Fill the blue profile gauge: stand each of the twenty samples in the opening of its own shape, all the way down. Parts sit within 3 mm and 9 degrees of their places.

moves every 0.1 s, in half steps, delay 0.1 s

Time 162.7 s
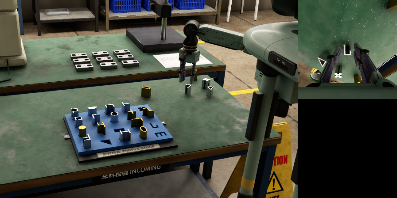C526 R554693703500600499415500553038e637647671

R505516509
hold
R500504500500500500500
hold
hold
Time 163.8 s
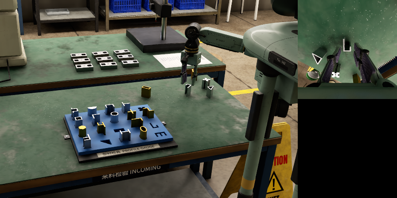C526 R556698706500600500413500550038e638649671

R500528500500500500492
R500520500
R500512500
hold
hold
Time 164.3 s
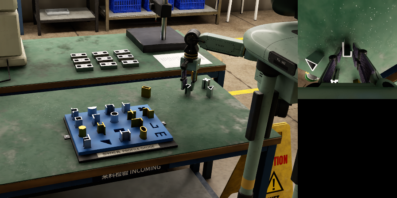C526 R556705706500600500413500550030e639653671

R500500500500500500483
hold
hold
hold
hold
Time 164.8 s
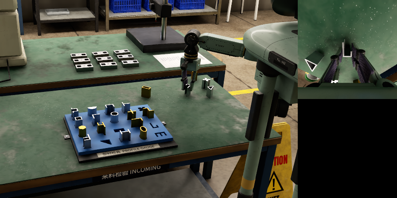C526 R556705706500600500413500550023e639653671

hold
hold
hold
R499490498
R498476492500506500500
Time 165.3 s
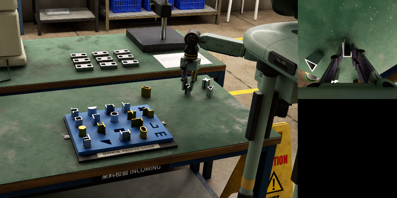C526 R556705706500600500413500550023e639653671

R488448472500520500500
R477426451500534500500
R466416428500550500500
R458422409499564498500
R453448398499572498500
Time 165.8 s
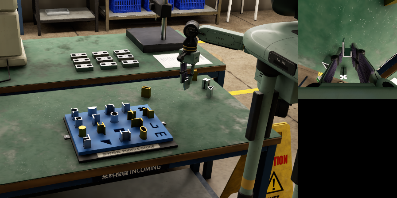C526 R551691696499600500427499568023e637644670

R454476396500574500500
R453492394498576501500
R450496393498578501500
R451500395498576501500
R450502393498578501500
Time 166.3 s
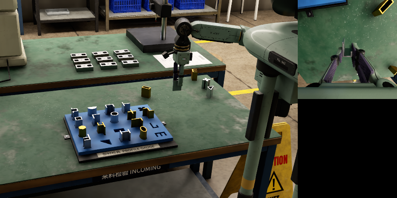C526 R539683669500600501485500599023e629633669

R454500396498576501500e445484497
R452500396498576501500e436498501
R452500396500574500500e428504500
R452500396500576500500e423498494
R453502394500576500500e419502491
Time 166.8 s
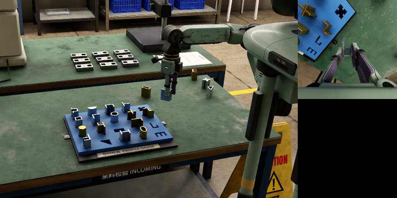C526 R527683641500600500551500586023e613629668

R453506398498574501500e417504486
R458520409498566501500e426506486
R467538425498556501500e433528491
R477554451500536500500e451540500
R488558477500518500500e476536505
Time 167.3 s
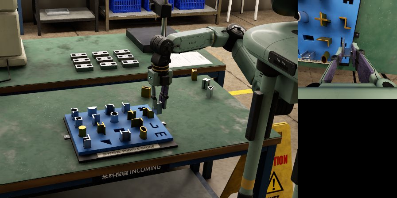C526 R516687617500600500591500542023e592631665

R496544493
R501526497
hold
hold
hold
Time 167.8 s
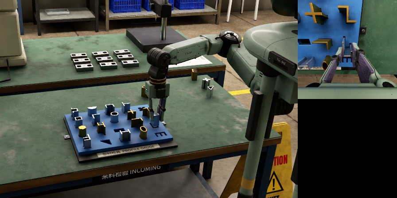C526 R514697613500600500594500534023e588636665

R500500500500502500500
hold
hold
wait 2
R498502501498500501500
R498506501
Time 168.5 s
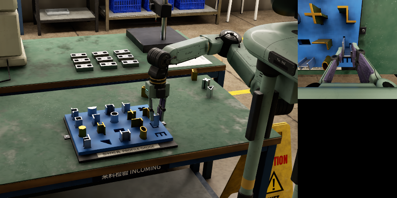C526 R514697613500600500594500533023e588636665

R499508503
R500508500
R500508500
R500510500
R500510500
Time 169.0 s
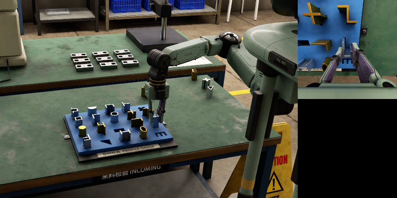C526 R514699614500600499594500533023e588637665

R500512500
R500510500
R500510500
R500508500
R500508500
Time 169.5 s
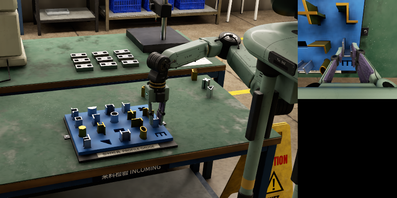C526 R514702614500600499594500533023e588638666

hold
hold
R500500500
hold
hold
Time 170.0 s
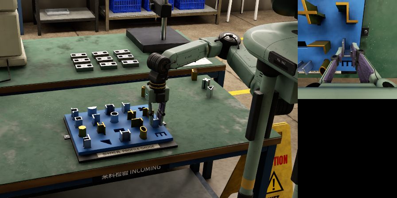C526 R514702614500600499594500534023e588638666

hold
R500500500500500500510
R500502500500500500509
hold
hold
hold
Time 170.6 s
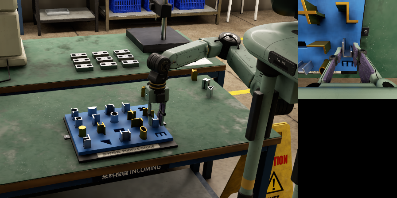C526 R514703614500600499594500533032e588639666

hold
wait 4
R502488499
R503474501
R504458507
R509450518500498500512
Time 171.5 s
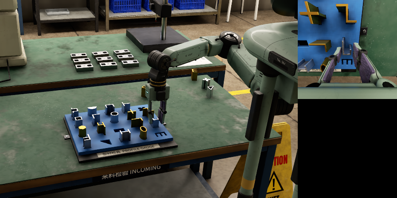C526 R514699614500600499594500533032e589637666

R526464543500492500500
R542484570500488500500
R557498595500486500500
R565502611500484500500
R569502615500482500500e606528518
